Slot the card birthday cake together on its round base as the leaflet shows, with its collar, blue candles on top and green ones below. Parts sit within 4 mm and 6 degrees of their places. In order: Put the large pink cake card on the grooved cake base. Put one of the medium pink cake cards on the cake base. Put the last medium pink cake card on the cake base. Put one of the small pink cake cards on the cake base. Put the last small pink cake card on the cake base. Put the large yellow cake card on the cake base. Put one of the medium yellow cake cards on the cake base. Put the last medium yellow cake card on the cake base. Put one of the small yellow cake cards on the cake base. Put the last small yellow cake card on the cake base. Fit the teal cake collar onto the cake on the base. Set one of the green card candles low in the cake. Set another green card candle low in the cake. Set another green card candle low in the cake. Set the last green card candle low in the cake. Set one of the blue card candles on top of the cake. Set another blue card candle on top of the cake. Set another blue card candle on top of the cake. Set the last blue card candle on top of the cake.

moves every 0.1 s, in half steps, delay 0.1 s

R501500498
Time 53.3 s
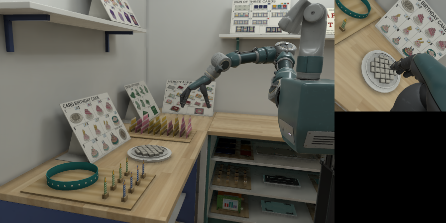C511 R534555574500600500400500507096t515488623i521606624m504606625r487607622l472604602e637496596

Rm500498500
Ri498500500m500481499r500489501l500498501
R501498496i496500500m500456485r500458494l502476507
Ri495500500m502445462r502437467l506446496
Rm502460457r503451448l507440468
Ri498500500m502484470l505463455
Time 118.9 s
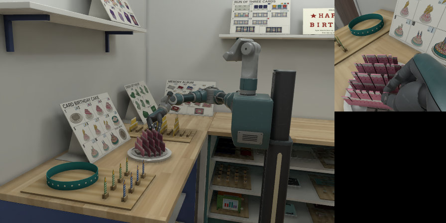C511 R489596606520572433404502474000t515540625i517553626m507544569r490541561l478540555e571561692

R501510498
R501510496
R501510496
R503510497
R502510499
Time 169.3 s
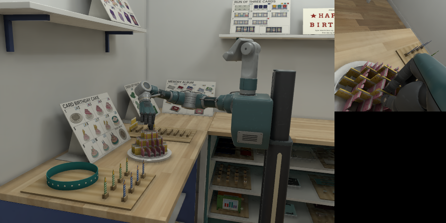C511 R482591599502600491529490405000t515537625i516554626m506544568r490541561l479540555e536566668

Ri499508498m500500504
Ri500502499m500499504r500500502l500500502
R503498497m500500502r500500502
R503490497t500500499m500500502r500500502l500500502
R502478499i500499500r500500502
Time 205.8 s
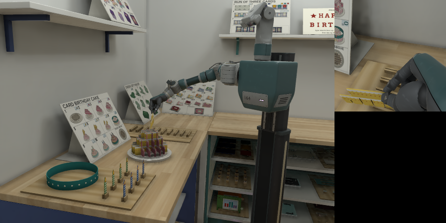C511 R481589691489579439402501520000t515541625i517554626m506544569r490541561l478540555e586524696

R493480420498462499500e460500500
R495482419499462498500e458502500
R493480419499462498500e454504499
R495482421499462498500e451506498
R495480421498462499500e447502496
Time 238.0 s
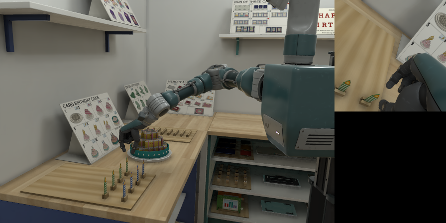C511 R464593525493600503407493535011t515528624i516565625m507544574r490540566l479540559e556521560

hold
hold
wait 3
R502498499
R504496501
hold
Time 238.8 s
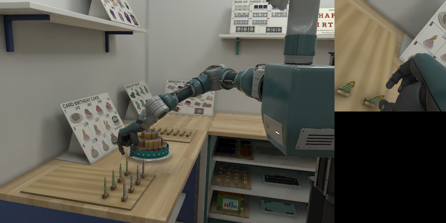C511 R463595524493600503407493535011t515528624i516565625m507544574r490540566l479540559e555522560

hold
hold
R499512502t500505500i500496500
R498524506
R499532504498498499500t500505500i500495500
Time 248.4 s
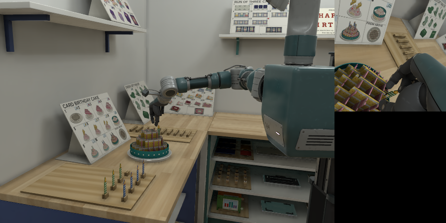C511 R487580585497599510455490589011t515528624i516564625m506544574r490540566l478539559e583522565

R466516400498472499500
R468514400498472499500
R468514398498472499500
R468514398498472499500
R466514400500472500500
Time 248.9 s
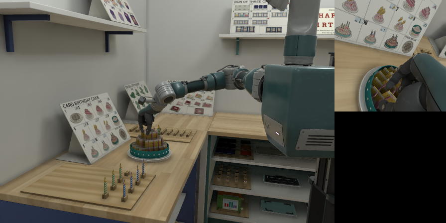C511 R477584560495600507434491575011t515528624i516564625m506544574r490540566l478539559e575522565

R466514400500472500500e450496493
R466514400498472499500
R468514400498472499500
R468516400498472499500
R468514398498470501500e439498481
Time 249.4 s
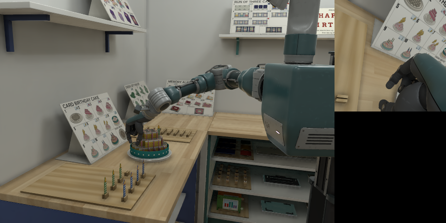C511 R468588534494600506418492556011t515528624i516564625m506544574r490540566l478539559e561522562

R468514400498472501500e438494477
R469512409500474500500
R474516421500478500500
R484520449500486500500
R496520478500494500500
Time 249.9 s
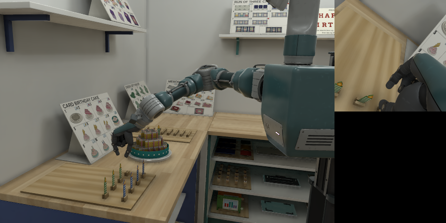C511 R459592511493600504407493536011t515528624i516564625m506544574r490540566l478539559e545522556

R502514494
hold
hold
hold
R503510497498498501500t500506500i500495500
R503524497
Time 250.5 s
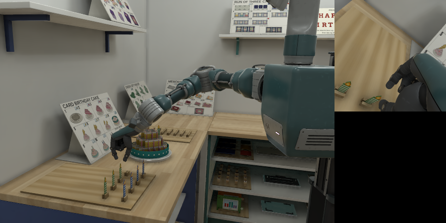C511 R459595510494600503407493535011t515528624i516564625m506544574r490540566l478539559e543523555

R502530499i500495500
R502528499t500505500i500495500
R502520499t500504500i500495500
R503512497t500505500i501494500
Rt500505500i501494500
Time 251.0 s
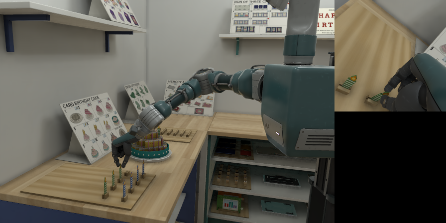C511 R459602510493600502406493535000t515537625i516556626m506544574r490540566l478539559e543526554

Rt500505500
Rt500502499
R502500499t501504498i501495498m500500498r500500498l501500499
Rm500500497r500500497l501500498
R502498499t501506498i501494498m501500497r500500497l500500497
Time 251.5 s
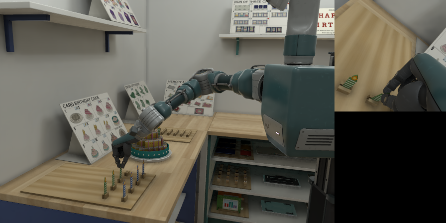C511 R459602510493600502406493535000t515539624i517553626m506544573r490540565l479539559e542526554

R501486498m501500497r500500497
R502470501e505486504
R509450513500504500500m500500498r500501498l500501499e519476512
R517440532500510500500
R529444561500520500500
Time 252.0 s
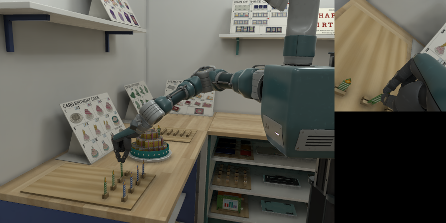C511 R460595512493600502407493536000t515540624i517553626m507544569r490540561l478540556e544523555

R537456584500528500500
R542464596500532500500
R542466596500532500500
R542464596500530500500
R542464596500530500500
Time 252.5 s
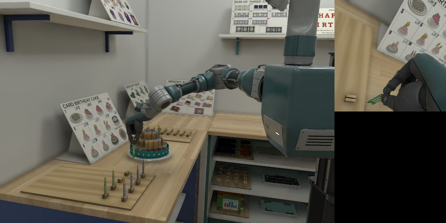C511 R470585534494600503419493558000t515540624i517553626m507544569r490541561l478541555e560521562

R544464597502532499500
R544466597502532499500
R542466596500532500500
R542464596500532500500
R542464594502532501500
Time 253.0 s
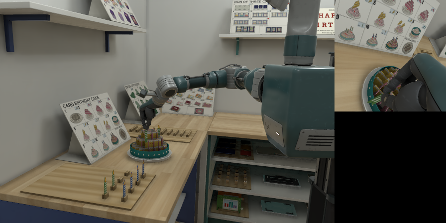C511 R480576560495600505438493578000t515540624i517553626m507544569r490541561l478541555e576522565

R542464594502530501500
R542466596500530500500
R542468596501530498500
R538484587502528499500
R534506573502526501500
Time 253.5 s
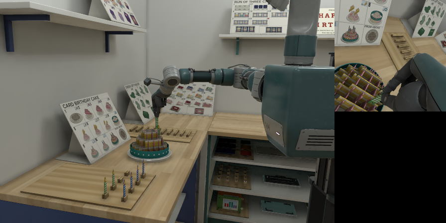C511 R491568585497600506461493592000t515540624i517553626m507544569r490541561l478541555e586522565

R521534546502516501500
R511550518
R504550501500502500500
R501536496
R501518496
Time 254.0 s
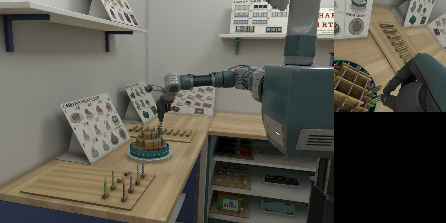C511 R495578593498600506471493595000t515540624i517553626m507544569r490541561l478541555e587522565

hold
hold
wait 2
R502500499502500501500
R502502501504502501500
R502506501506504502500
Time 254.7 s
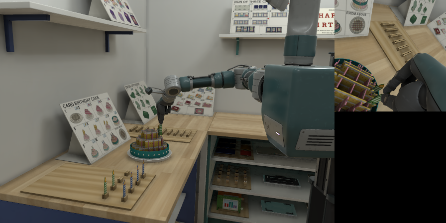C511 R495579593497600507471492595000t515540624i517553626m507544569r490541561l478541555e587522565

R502508501
R502508501
R502508501
R502510499502500501500
R503510497
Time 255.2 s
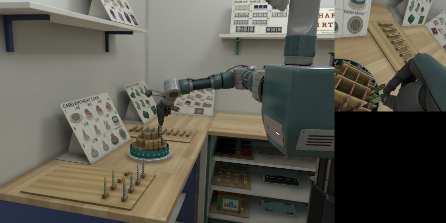C511 R495582594497600509473490596000t515540624i517553626m507544569r490541561l478541555e586522565

R501510496
R501508498
R502510499
R503510497
R503510497
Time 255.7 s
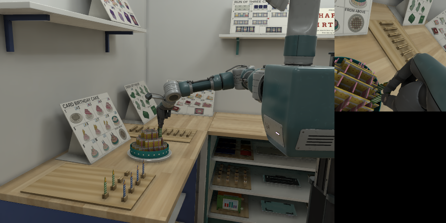C511 R495585594497599510473489596000t515540624i517552626m507544569r490541561l478541555e586522565

R502496499
hold
hold
R501498496
hold
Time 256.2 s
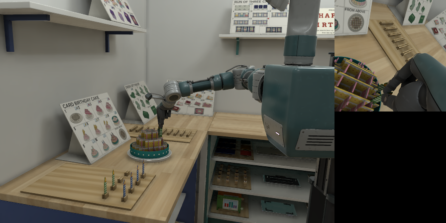C511 R495585594497599510473489596000t515540624i517553626m507544569r490541561l478541555e586522565

hold
R502488499t502505499m500500499l501500499
R502478499
R503472497
R503474497
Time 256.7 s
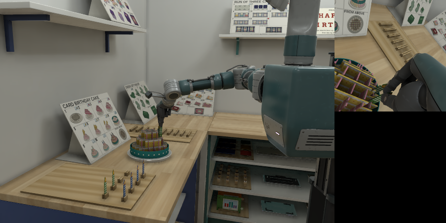C511 R495582594497599510473489596000t515540624i517553626m507544568r490541561l479541555e586522565

R502482499
hold
hold
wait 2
R501500496501500498500
R499504496499498496500
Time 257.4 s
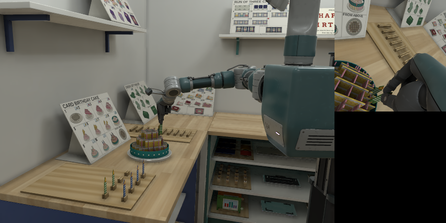C511 R495579594497599510473489596000t515540624i517553626m507544568r490541561l479541555e587522565

R499508496499498496500
R499508496500498494500
R499508496
R501508496
R502510499
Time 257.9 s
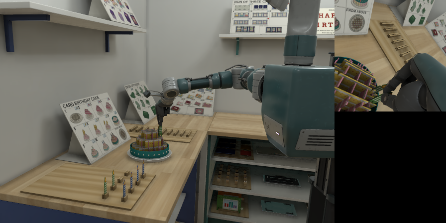C511 R494582594501600510471491595000t515540624i517553626m507544568r490541561l479541555e585522565

R502510499
R501510498
R502510499
R502508499
R503508497
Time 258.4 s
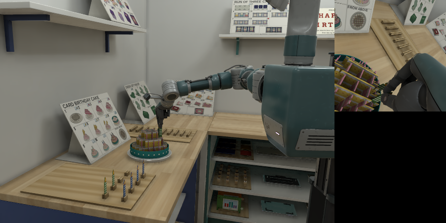C511 R494585594501600510471491595000t515540624i517553626m507544568r490541561l479541555e584522565

R501510496
R501510496
R502508499
R502508499
hold
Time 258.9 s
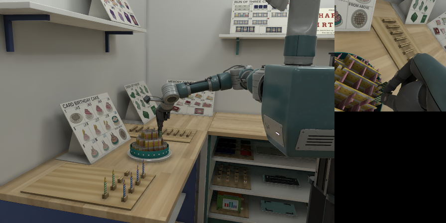C511 R494587594501600510471491595000t515540624i517553626m507544568r490541561l479541555e583522565

hold
hold
Rt501503499i500497499
Rt500501500i500499500
Rt500499500i500501500
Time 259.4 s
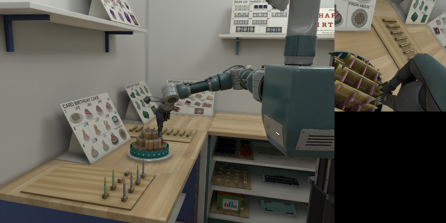C511 R494588594501600510471491595000t515540624i517553626m507544568r490541561l479541555e583522565

Rt500498500i500501500
Rt500497500i500502500
Rt500498500i499505500
Rt500495499i498514500m500500502r500500502l500500502
Rt500495499i498516499m500500504
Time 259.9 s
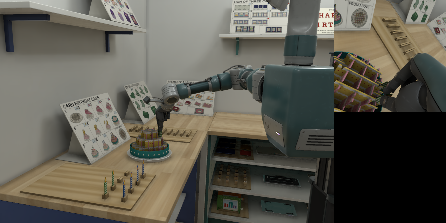C511 R494588594501600510471491595000t515536625i517553626m507544568r490541561l479541555e583522565

Rt500498500i499506499m500500505r500500503
Ri500499499m500499503l500500502
R502494499i500497500m500500502r500500502
R502488499i500498500r500500502
R501478496l500499501
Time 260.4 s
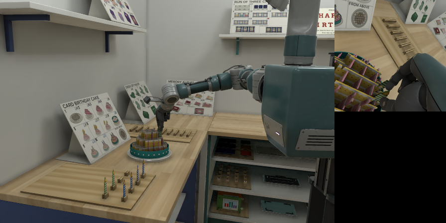C511 R495587594501600510471491595005t515533625i515561625m507543573r490541564l478540558e583522565

R501466496
R502464499
R502472499l501499501
R502484499
hold
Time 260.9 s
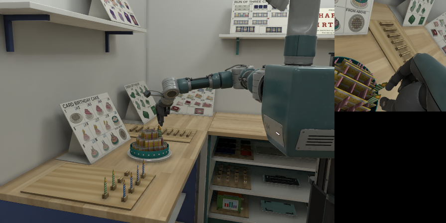C511 R495581594501600510471491595005t515533625i515561625m507544574r490541566l479539559e585522565

hold
hold
R497496489
R490496478498500501500
R484502470495498503500
R484510470494498505500
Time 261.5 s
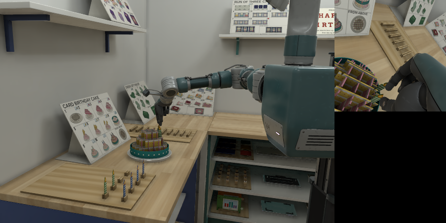C511 R493580591500600509471492595005t515533625i515561625m507544574r490541566l479539560e584522565

R490522478
R497528489
R504524499
R508514502
R510504501
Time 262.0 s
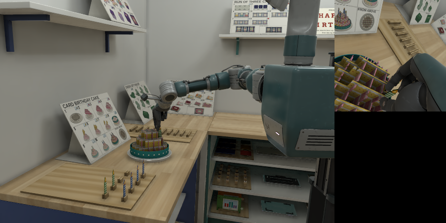C511 R491586588499600507470493595005t515533625i515561625m507544574r490541566l479539560e581522565

R509500499
R506498500
R506498500
R506498500
R506498500
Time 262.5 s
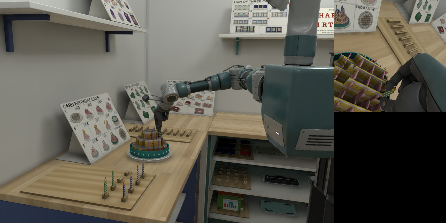C511 R493586589499600507470493595005t515533625i515561625m507544574r490541566l479539560e583522565

hold
hold
R499496498
R497492495
R495480494
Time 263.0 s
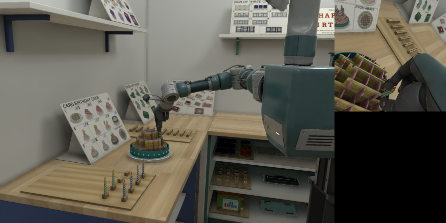C511 R493586589499600507470493595005t515533625i515561625m507544574r490541566l479539560e583522565

R499468498
R508464509
R517470520
R518478524
R514488521
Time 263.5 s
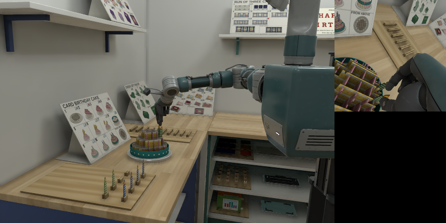C511 R494579591499600507470493595005t515533625i515561625m507544574r490541566l479539560e585521565

R507494511
hold
R503498497
hold
hold
R512500495
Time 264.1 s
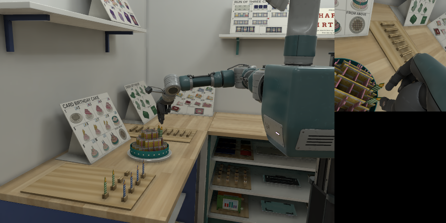C511 R495578593499600507470493595005t515533625i515561625m507544574r490541566l479539560e587521565

R521504492
R530512490501500502500
R530522490e527504500
R521530494e515504500
R507530496e499504502
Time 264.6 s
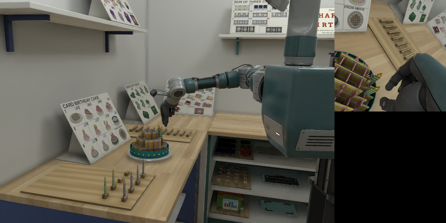C511 R501582592498600507471492595005t515533625i515561625m507544574r490541566l479539560e592521565

R499522498
R497512495
R495504494
R495500494
hold
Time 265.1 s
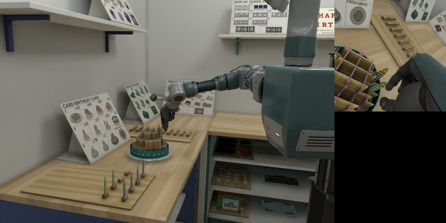C511 R500586592498600507470492595005t515533625i515561625m507544574r490541566l479539560e591522565

R497498495
R497498495
R495498496
R499498498
hold
